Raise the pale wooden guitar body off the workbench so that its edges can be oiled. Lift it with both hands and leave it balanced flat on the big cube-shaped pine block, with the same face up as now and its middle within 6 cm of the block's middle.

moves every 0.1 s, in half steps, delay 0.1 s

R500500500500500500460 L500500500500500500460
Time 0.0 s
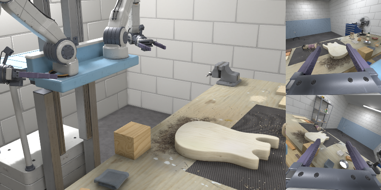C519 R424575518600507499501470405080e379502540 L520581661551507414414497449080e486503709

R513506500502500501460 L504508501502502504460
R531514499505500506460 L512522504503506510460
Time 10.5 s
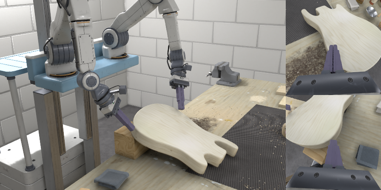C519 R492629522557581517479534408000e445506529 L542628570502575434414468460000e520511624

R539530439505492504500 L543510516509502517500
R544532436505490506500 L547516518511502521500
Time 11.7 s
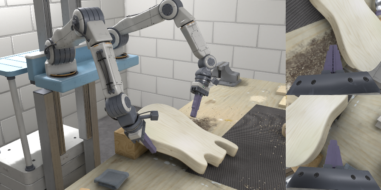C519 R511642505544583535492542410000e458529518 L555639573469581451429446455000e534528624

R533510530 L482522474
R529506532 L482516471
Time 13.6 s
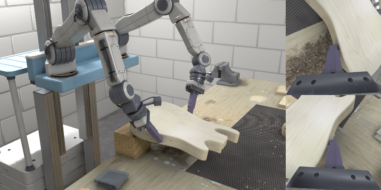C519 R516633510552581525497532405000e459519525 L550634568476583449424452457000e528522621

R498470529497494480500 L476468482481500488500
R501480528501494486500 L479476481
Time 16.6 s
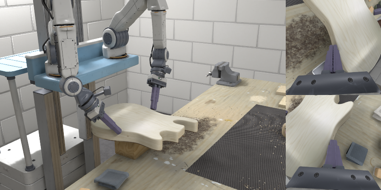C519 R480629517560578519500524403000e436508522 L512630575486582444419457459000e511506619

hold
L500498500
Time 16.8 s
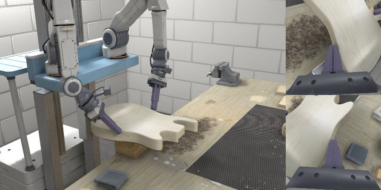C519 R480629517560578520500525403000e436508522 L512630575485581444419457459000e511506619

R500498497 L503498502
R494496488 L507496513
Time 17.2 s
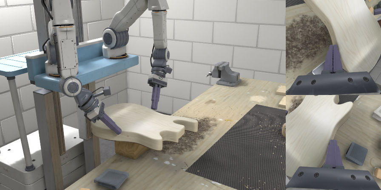C519 R479629517560577520500525403000e435508522 L513630576485581444419457459000e512506620

R469480446 L530480553
R474482455 L524482544
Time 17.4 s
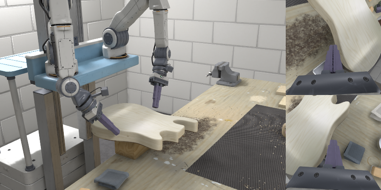C519 R477628513560577520500525403000e434508522 L515629579485581444419457459000e513505622

L514488528
R493494490
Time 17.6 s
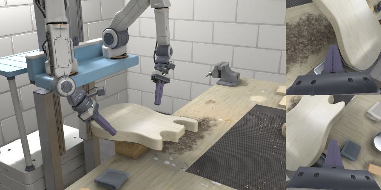C519 R475626509560577520500525403000e431508521 L517627583485581443420457459000e514504626

L502498504
hold
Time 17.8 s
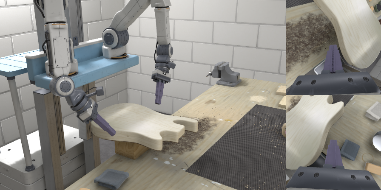C519 R475626509560577520500525403000e430508521 L517627583485581444419457459000e514503627

hold
R491484483500500500540 L511484519500500500540
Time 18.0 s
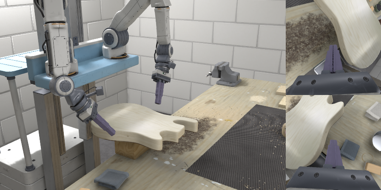C519 R475626509560577520500525403000e430508521 L517627584485581444419457459000e514503627

R481466463500500500540 L522466537500500500540
R469442441500500500540 L533442558500500500540
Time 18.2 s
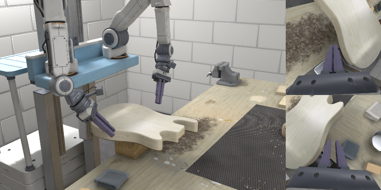C519 R474625508560578520500525403027e430508521 L518626585485581444419457459018e514503628

R461424432500500500540 L538424569500500500540
R458414430 L539412570500500500539
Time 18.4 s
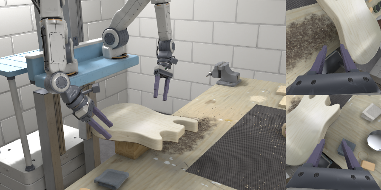C519 R472620503560577520500525403067e428506522 L520622589485581443420457459056e513500632

R461410435 L536410565
R469418449 L530420553
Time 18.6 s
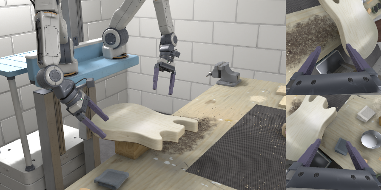C519 R469614498560577520500525403080e425504524 L524615594486581443419457459080e509496639

R478434460 L521436541
R485456476 L514458528
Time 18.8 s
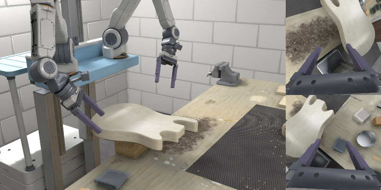C519 R466607494560577520500525403080e423502527 L526608599486581443420457459080e504492644

hold
hold
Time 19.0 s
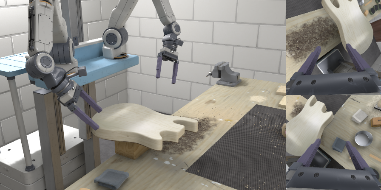C519 R465604492560578520500525403080e422500528 L527605601486581443419457459080e501490647

hold
hold
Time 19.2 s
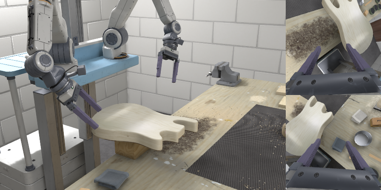C519 R465603491560578520500525403080e421500528 L527604601485581443419457459080e501490647

hold
hold
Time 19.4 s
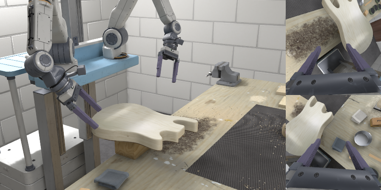C519 R465603491560577520500525403080e421500528 L527604601485581443419457459080e500490647

hold
hold
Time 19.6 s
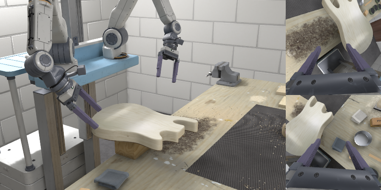C519 R465603491560577520500525403080e421500528 L527604601485581443419457459080e500490647

hold
hold
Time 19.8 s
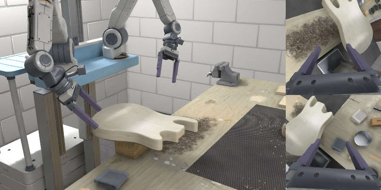C519 R465603491560577520500525403080e421500528 L527604601485581443419457459080e501490647

done
